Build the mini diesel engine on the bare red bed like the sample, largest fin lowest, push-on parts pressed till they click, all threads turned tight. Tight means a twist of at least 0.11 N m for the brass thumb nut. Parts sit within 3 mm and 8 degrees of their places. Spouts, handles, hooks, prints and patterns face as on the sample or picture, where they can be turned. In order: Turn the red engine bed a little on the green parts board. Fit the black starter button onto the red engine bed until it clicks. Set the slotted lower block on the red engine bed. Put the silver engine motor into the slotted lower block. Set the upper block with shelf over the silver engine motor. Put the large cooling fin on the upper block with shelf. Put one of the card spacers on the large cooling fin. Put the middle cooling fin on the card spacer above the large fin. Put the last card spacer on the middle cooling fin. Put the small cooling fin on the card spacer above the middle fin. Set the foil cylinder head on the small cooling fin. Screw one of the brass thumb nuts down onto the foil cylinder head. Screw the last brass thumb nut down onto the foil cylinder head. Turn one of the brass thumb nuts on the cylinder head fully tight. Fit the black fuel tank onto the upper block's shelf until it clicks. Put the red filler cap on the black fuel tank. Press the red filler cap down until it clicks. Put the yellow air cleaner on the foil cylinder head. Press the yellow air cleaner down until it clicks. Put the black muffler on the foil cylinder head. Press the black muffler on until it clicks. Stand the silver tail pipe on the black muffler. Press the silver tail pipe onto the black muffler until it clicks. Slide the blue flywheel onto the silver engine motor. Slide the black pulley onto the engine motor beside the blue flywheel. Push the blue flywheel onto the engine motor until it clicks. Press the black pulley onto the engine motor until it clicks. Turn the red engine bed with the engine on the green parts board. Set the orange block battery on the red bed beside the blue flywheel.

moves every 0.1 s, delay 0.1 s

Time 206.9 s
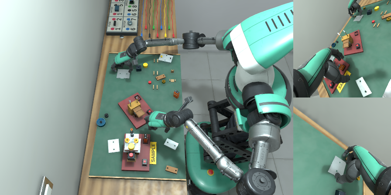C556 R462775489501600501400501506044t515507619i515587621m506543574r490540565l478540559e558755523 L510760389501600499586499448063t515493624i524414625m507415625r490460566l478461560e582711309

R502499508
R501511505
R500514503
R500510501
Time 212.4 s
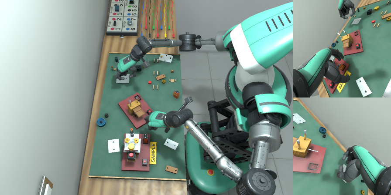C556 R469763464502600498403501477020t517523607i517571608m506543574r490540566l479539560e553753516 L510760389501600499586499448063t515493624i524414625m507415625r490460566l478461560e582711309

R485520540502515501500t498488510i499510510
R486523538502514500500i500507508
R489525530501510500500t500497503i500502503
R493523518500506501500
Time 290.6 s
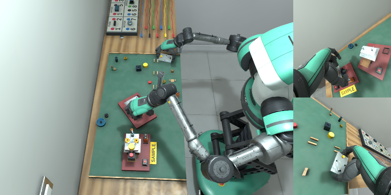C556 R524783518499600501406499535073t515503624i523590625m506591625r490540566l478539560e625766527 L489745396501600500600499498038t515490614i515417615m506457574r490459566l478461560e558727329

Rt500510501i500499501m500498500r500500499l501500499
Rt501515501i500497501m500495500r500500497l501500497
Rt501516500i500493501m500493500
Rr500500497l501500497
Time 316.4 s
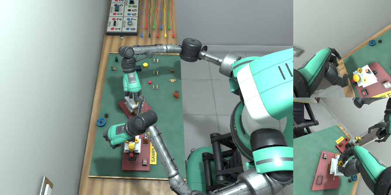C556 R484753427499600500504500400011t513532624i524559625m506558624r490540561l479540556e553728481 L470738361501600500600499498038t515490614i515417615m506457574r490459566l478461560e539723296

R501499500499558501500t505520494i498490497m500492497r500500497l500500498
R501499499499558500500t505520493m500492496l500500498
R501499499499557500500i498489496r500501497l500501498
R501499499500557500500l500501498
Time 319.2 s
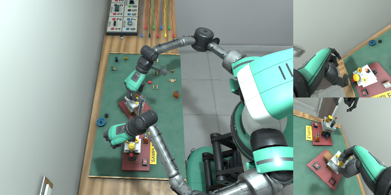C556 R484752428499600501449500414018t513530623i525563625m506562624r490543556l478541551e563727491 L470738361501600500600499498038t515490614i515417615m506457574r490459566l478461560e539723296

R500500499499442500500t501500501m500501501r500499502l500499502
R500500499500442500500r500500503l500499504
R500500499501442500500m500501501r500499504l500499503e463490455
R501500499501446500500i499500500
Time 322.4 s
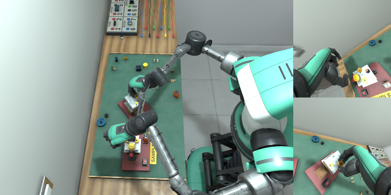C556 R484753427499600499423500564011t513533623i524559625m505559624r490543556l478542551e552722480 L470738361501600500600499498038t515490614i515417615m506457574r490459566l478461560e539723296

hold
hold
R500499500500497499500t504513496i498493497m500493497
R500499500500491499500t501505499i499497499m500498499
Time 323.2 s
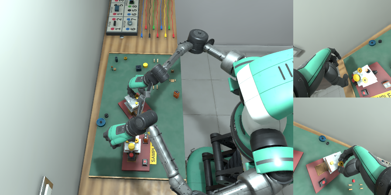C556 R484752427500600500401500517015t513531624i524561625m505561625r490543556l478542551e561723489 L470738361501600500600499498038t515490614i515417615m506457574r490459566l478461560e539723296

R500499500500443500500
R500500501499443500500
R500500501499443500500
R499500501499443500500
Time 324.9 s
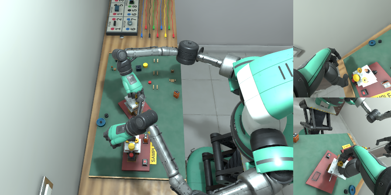C556 R484753427498600499555500417017t512530624i524562625m505562625r490543556l478542551e544724468 L470738361501600500600499498038t515490614i515417615m506457574r490459566l478461560e539723296

R501500500
Ri500496500m501496500
R501500500500501500500t501506499i499497499m500499499
R500500500500503499500t501513497i499495498m500497498r500501498l500501498
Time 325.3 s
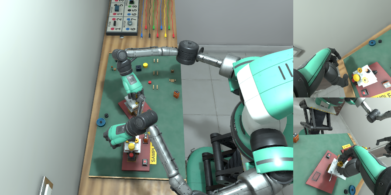C556 R484753427498600499555500417016t515528625i524559626m506559625r490540566l479539559e545724469 L470738361501600500600499498038t515490614i515417615m506457574r490459566l478461560e539723296

R500500501500504499500t501515496i499494497m500496498r500500497l501500497
R500499500500516500500t501515496i499493497m500495498r500500497l501500497
R500499500500535501500i498492497r500500497l501501497
R501499500500551501500t502515495i498491497m499493497r500500497l501500498
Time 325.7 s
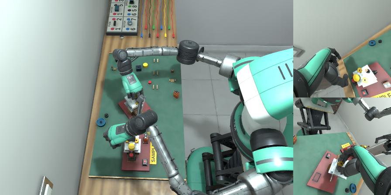C556 R484753427499600500541500409012t514532624i524558625m506559625r490540563l479539557e548726475 L470738361501600500600499498038t515490614i515417615m506457574r490459566l478461560e539723296

R501499501500557500500t502515495r500500497l500500498e537504544
R500499500499557500500t503517494i498490496m500492496r500500497l500500498
R500499500499557501500t504519494i498489496m500491496l500500498
R501499500499557501500t504520493r500501498l500501498
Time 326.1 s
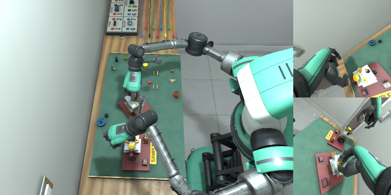C556 R484753427499600500465500407011t514532624i524558625m506558624r490540559l479540554e562727490 L470738361501600500600499498038t515490614i515417615m506457574r490459566l478461560e539723296

R501499500499558500500r500501498
R501499500500558500500i497489496l500501499e508489507
R501499499500557500500
R501499499500557500500i497488496m500490496r499501499l500501499
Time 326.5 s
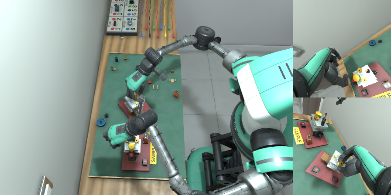C556 R484752428499600500408499461011t514533624i524559625m506559625r490541557l479541552e567723494 L470738361501600500600499498038t515490614i515417615m506457574r490459566l478461560e539723296

R500499499500558500500
R500499499501558500500
R501499499501558500500m499490495r500502499e465493465
R501499499502546500500
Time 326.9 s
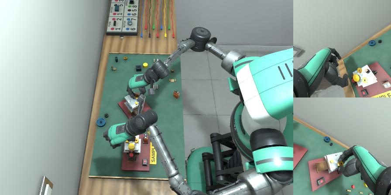C556 R484753427499600499408500539011t514533624i524558626m507559625r490542556l478542551e556722484 L470738362501600500600499498038t515490614i515417615m506457574r490459566l478461560e539723296

R501499499502525499500
hold
hold
R501499500501497499500t504515496i498491497m500492497
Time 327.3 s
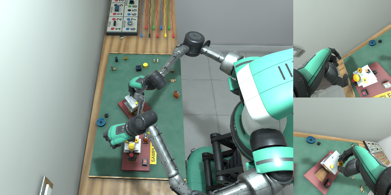C556 R484753427499600499425500566011t514533624i524559626m506559625r490543556l478542551e552721480 L470738361501600500600499498038t515490614i515417615m506457574r490459566l478461560e539723296

R500499500500491500500t501505499i499497499m500497499
R500499500500473500500t499500500i500501500m500501500
R501499500500455499500t499499500i500501500m500502500
R501499500500445500500t500499500i500502500m500502500e532502531
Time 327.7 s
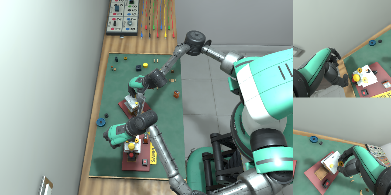C556 R484752427499600500411499545014t514531624i524560626m506560625r490543556l478542551e557722486 L470738361501600500600499498038t515490614i515417615m506457574r490459566l478461560e539723296

R501500500500443500500t500498500i500502500m500502500
R500500500500442500500t500498499
R500499500500443500500t500499499
R500499501499443500500t500501500
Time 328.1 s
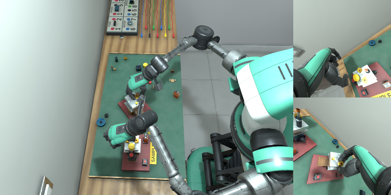C556 R484752427499600501406499467019t514529624i524562626m506563625r490543556l478542551e567724494 L470738361501600500600499498038t515490614i515417615m506457574r490459566l478461560e539723296

R499499501499443500500i500501499r500499501l500500501
R499500500499443499500i500502500m500501500r500498504l500499503e483505486
R500501500499442499500t501500500i500502500r500499504
R500500499500442500500i500501500r500499502
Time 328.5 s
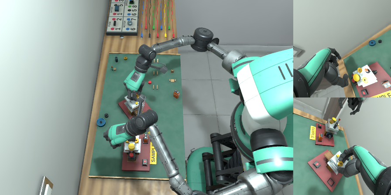C556 R484752428499600500458500409018t514530624i524564626m506563625r490542558l478541553e561726489 L470738361501600500600499498038t515490614i515417615m506457574r490459566l478461560e539723296

R500500499500442500500r500500502l500500502
R500500499500442500500
R500499499500446500500r500500502e467488453
R501499499501465500500r500500502l500500502
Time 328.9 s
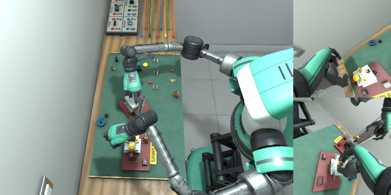C556 R484753427498600498537499407019t515529624i524564626m506564625r490542561l478541555e546725472 L470738361501600500600499498038t515490614i515417615m506457574r490459566l478461560e539723296

Rr500500502
R501500501501497500500r500500502
R501500501t500501500l501500501
Rr500499501
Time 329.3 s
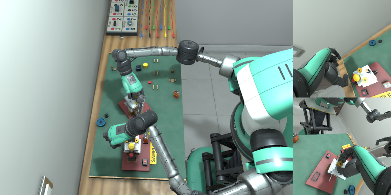C556 R484753427498600498556500417020t515529624i524564626m506564625r490541563l478541557e544723468 L470738361501600500600499498038t515490614i515417615m506457574r490459566l478461560e539723296

Rr500499501l501499501
hold
hold
R501501501
hold
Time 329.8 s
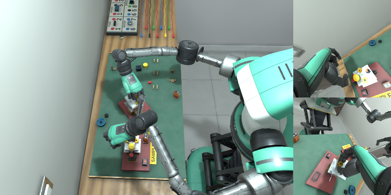C556 R484753427498600499556500417020t515529624i524564626m506564625r490540564l479540558e544723468 L470738361501600500600499498038t515490614i515417615m506457574r490459566l478461560e539723296

R500500500
hold
hold
Rt500505500i500494500m500495500r500500502l500499502
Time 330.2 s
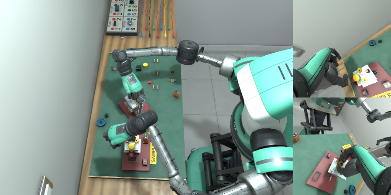C556 R484753427498600499556500417019t515530624i524564626m506564625r490540564l479540558e544723468 L470738361501600500600499498038t515490614i515417615m506457574r490459566l478461560e539723296

R501500500500501500500
Rt500499500i500494500m500495500
R501500500500502500500t501505498i499498499m500499499l501500500
R500500500500503500500t502514496i499496498m500496498r500500497l501501498
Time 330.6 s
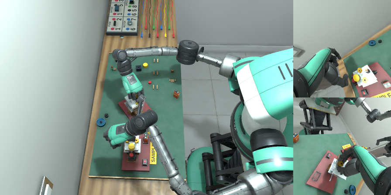C556 R484753427498600499555500416014t515530624i524559626m506559625r490540566l478539560e545724469 L470738361501600500600499498038t515490614i515417615m506457574r490459566l478461560e539723296

R500500500500508500500t503522493i498493497m499493496
R500499500500525500500t502522493i499492497m499492496r500500497l501500497
R500499500500544500500i498490497m499491496r500500497l501500497
R501499500500555500500i498490496r500500497e535506545
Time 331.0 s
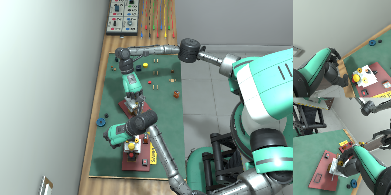C556 R484753427499600500524500403011t515533624i524559625m506559625r490540563l479539557e550726477 L470738361501600500600499498038t515490614i515417615m506457574r490459566l478461560e539723296

R501499500499558501500r500500497l500500498
R501499500499558501500i498489496r500500497l500500498
R500499500499557500500
R500499499499557500500r500501497l500501498e522490518
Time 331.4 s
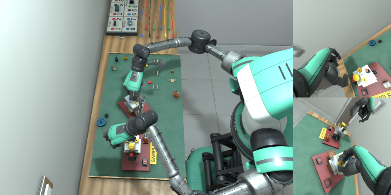C556 R484753428499600501446500416011t514533624i524559625m505559625r490540559l479539554e564726492 L470738361501600500600499498038t515490614i515417615m506457574r490459566l478461560e539723296

R500499499499557500500
R500499499500557500500
R500499499500558500500r499501499l500501498
R500499499500558501500
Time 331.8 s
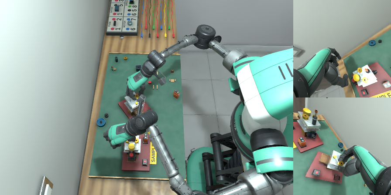C556 R484753428499600500402499480011t514533624i524559625m505559625r490541557l479541552e566723493 L470738361501600500600499498038t515490614i515417615m506457574r490459566l478461560e539723296

R500499500500558501500e473493477
R500499500500558500500t504520493r500501499
R500499500500555499500
R500499500501536499500
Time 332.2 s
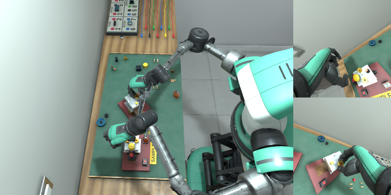C556 R484753427499600499417500556011t514533624i524559625m505559625r490542556l478541551e555721483 L470738361501600500600499498038t515490614i515417615m506457574r490459566l478461560e539723296

hold
hold
hold
R500499500500498500500t503515495i498492497m500494497
